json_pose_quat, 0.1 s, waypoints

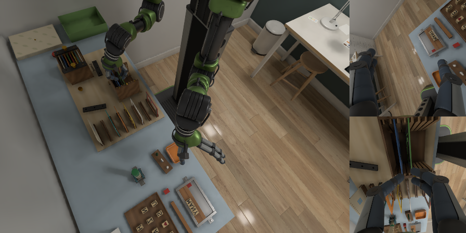R 395 -31 174, -9 -1 -100, -100 2 9, 13, tips 0 -16 146, 12 14 147, -12 14 147. L 336 535 319, -18 68 -71, 67 -45 -59, 126, tips 0 75 145, 12 -74 147, -12 -74 147. Base. Camera 521 545 917, -30 -30 -91, -83 55 9
{"right": {"position": [0.395, -0.031, 0.174], "rotation": [0.035, 0.699, -0.713, -0.031], "gripper": 0.013, "thumb": [0.000, -0.016, 0.146], "index": [0.012, 0.014, 0.147], "middle": [-0.012, 0.014, 0.147]}, "left": {"position": [0.336, 0.535, 0.319], "rotation": [0.374, -0.849, -0.369, -0.057], "gripper": 0.126, "thumb": [0.000, 0.075, 0.145], "index": [0.012, -0.074, 0.147], "middle": [-0.012, -0.074, 0.147]}, "base": [0.000, 0.000, 0.000]}

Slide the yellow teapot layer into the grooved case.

{"right": {"position": [0.419, 0.054, 0.172], "rotation": [0.039, 0.699, -0.713, -0.033], "thumb": [0.000, -0.015, 0.146], "index": [0.012, 0.014, 0.146]}, "left": {"position": [0.336, 0.536, 0.319], "rotation": [0.373, -0.851, -0.366, -0.059]}}
